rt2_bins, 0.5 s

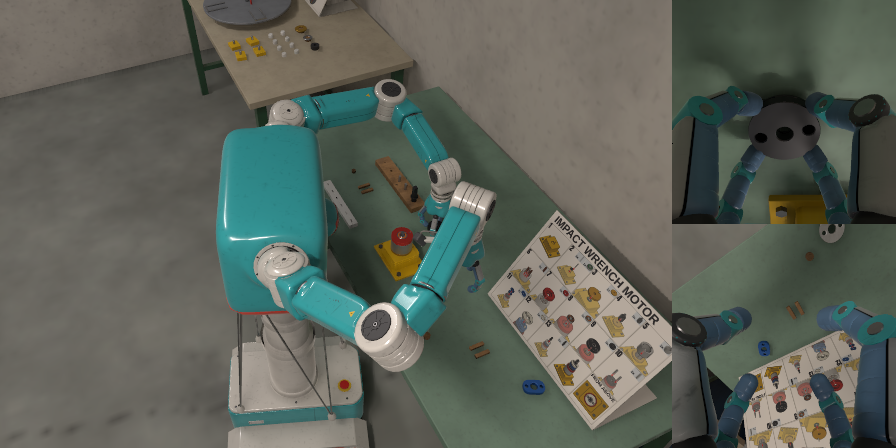R 398 -302 333, 0 0 -100, 83 56 0, 65, tips 0 -39 123, 39 0 123, 0 39 123, -39 0 123. L 469 125 20, 0 0 -100, 90 -44 0, 47, tips 0 30 123, 29 0 123, 0 -30 123, -31 0 123. Base. Camera 105 -1058 1329, 4 68 -73, 100 -7 -2

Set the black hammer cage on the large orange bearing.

0 128 128 128 128 128 128 123 128 128 128 128 128 128 128 128 128 128 128 128 98 104 189 128 127 117 191 128 128 128 128 128 128 128 128 128 128 128 128 128 128 128
